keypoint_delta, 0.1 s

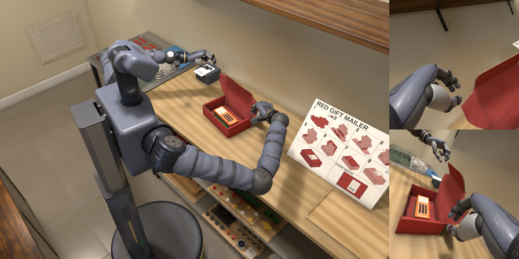R 239 1010 1109, -21 88 43, -12 -46 88, 14, tips 15 33 125, 24 62 125, 6 61 125, -10 40 66, -22 39 60. L 48 921 1410, 73 68 -10, -68 70 -22, 14, tips 15 -32 124, 24 -61 125, 6 -61 125, -10 -40 66, -22 -40 59. Base. Camera 1975, -3 70 71, 100 5 0

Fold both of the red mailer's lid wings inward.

R504500498495500499500496508t500500500i500500500m500500500r500500501l500500501 L502504507496502494497504498t500500500m500500499r500500499l500500500
